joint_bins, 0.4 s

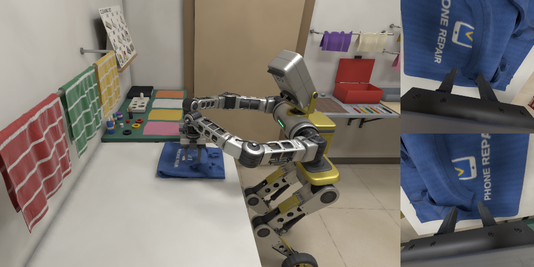R joints 94 4 -78 50 85 -102 -43, 557 -36 849, 0 0 -100, 100 -2 0, 47. L joints 94 20 -78 65 87 -103 -46, 548 120 850, 0 1 -100, -100 2 0, 47. Torso joints 220. Base. Camera 581 1110 1526, -6 -88 -48, -100 5 2

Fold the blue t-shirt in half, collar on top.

121 129 119 131 129 139 130 108 118 128 125 128 122 138 126 109 128 128 128 128
